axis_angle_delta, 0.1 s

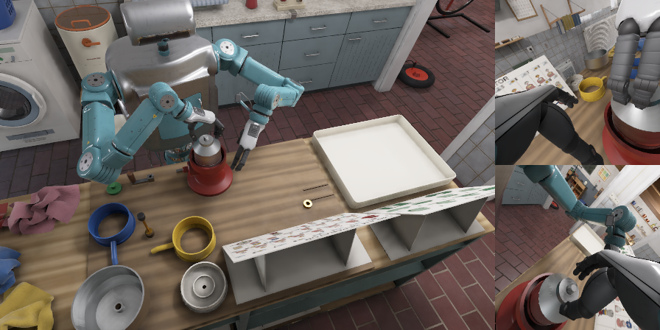R 382 7 1057, 3 0 -100, 25 97 1, 58, tips 15 11 124, 24 83 125, 6 84 126. L 468 83 1005, -21 -28 -93, -81 59 1, 96, tips 15 12 123, 24 -105 125, 7 -106 125. Base. Camera 1018 -246 1767, -51 35 -79, 52 85 4

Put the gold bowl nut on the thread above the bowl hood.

right position: 0.7 -1.1 2.6; rotation: -0.95 0.31 -0.03 0.1; gripper: 5.9; thumb: 0.0 0.0 0.0; index: 0.0 0.0 0.0; middle: 0.0 0.0 0.0
left position: 0.0 0.0 0.0; thumb: 0.0 0.0 0.0; index: 0.0 -0.1 -0.1; middle: 0.0 0.0 0.0
base: 0.0 0.0 0.0
